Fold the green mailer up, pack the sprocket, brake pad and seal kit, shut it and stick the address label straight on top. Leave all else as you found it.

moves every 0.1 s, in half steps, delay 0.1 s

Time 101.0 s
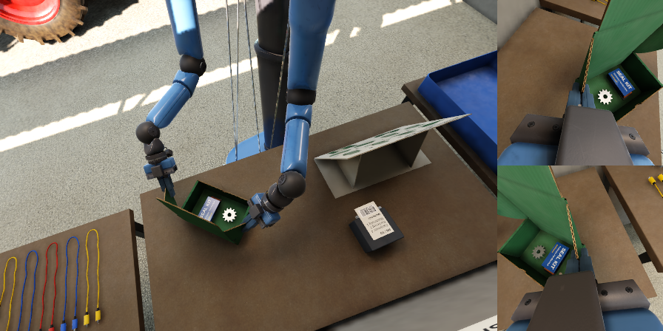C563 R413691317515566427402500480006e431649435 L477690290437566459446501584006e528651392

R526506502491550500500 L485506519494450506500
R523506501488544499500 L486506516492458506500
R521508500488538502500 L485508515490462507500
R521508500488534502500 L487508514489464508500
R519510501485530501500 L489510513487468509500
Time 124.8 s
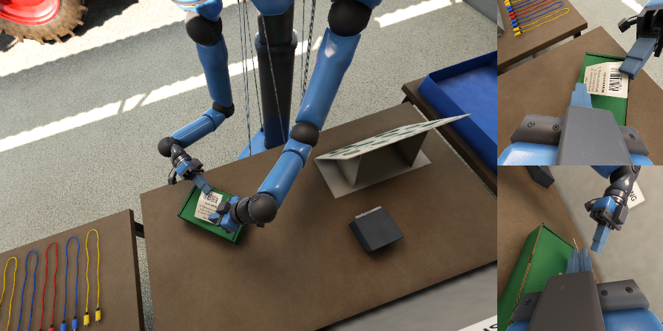C563 R449686319569518430484409461004e450700424 L451687296426567508530523593000e531669362

L488516500
L500502500
L502500500500500500500
hold
hold
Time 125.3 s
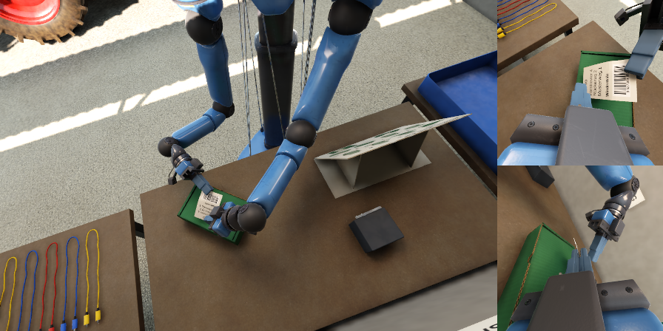C563 R449686319569518430484409461004e450700424 L448690296429569514538521590000e526661358

R500502498498502498500 L500500500
R502508496494506490500 L494506504
R506516494492512482500 L488512508
R504520496492512482500 L486516508
R500524498494510484500 L488516508
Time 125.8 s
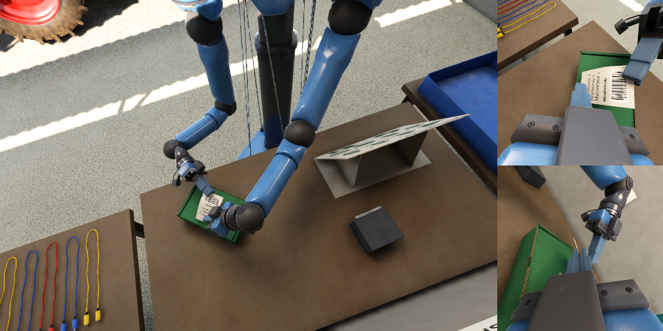C563 R450689318566509426473410466004e452700427 L446692297429569514538521590000e526662358

R500524502502504492500 L486516508
R502526506512496502500 L486516506
R504528508524492507500 L486516508500502500500
R506530510532490507500 L488516508
R506530512536488505500 L492520508
